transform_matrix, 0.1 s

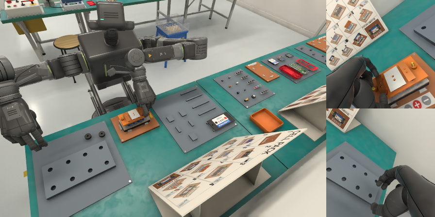R 524 -382 146, 0 0 -100, 100 0 0, 38, tips 15 20 125, 24 74 125, 6 73 125, -10 40 66, -21 39 59. L 504 -27 58, 2 -9 -100, -100 0 -2, 26, tips 16 -19 107, 16 -75 107, 6 -45 65, -10 -42 58, -22 -41 52. Base. Camera 960 -217 639, -55 37 -75, 50 86 5
right matrix: -0.004 1.000 0.003 0.524 1.000 0.004 0.002 -0.382 0.002 0.003 -1.000 0.146; gripper: 0.038; thumb: 0.015 0.020 0.125; index: 0.024 0.074 0.125; middle: 0.006 0.073 0.125; ring: -0.010 0.040 0.066; little: -0.021 0.039 0.059
left matrix: -0.003 -1.000 0.021 0.504 -0.996 0.001 -0.089 -0.027 0.089 -0.021 -0.996 0.058; gripper: 0.026; thumb: 0.016 -0.019 0.107; index: 0.016 -0.075 0.107; middle: 0.006 -0.045 0.065; ring: -0.010 -0.042 0.058; little: -0.022 -0.041 0.052
base: 0.000 0.000 0.000

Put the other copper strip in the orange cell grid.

right thumb: 0.015 0.020 0.124; middle: 0.006 0.074 0.125; ring: -0.010 0.040 0.067
left matrix: -0.002 -1.000 0.021 0.504 -0.996 0.001 -0.089 -0.027 0.088 -0.021 -0.996 0.055; gripper: 0.011; thumb: 0.016 -0.022 0.106; index: 0.017 -0.071 0.107; ring: -0.010 -0.042 0.057; little: -0.021 -0.041 0.052
